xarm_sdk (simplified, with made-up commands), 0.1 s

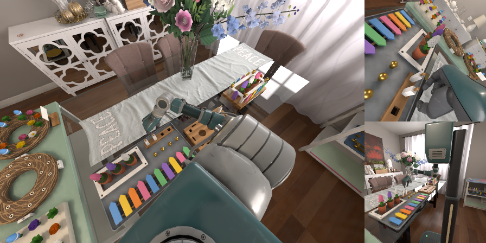R 428 -155 119, 13 -3 -99, 13 99 -1, 14, tips 15 26 124, 15 67 125, 6 43 74, -10 40 66, -22 39 60. Base. Head -46 60. Camera 99 -52 756, 34 -36 -87, -72 -69 0
arm.set_servo_cartesian([427.8, -154.8, 119.5, -179.5, 7.8, 172.5])
arm.set_gripper_position(124)
arm.move_thumb(14.9, 26.3, 124.3)
arm.move_index(15.1, 67.1, 125.1)
arm.move_middle(6.4, 43.5, 73.8)
arm.move_ring(-10.1, 40.2, 66.0)
arm.move_little(-21.7, 38.8, 59.7)
base.move(0.0, 0.0, 0.0)
head.move(-46.0, 60.2)

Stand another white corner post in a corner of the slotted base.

arm.set_servo_cartesian([425.1, -140.0, 115.3, -179.8, 7.3, 172.9])
arm.set_gripper_position(126)
arm.move_thumb(15.1, 26.6, 124.4)
arm.move_index(15.0, 66.6, 125.1)
arm.move_middle(6.3, 43.7, 73.6)
arm.move_ring(-10.2, 40.2, 65.8)
arm.move_little(-21.4, 38.7, 59.7)
base.move(-0.1, 0.0, 0.0)
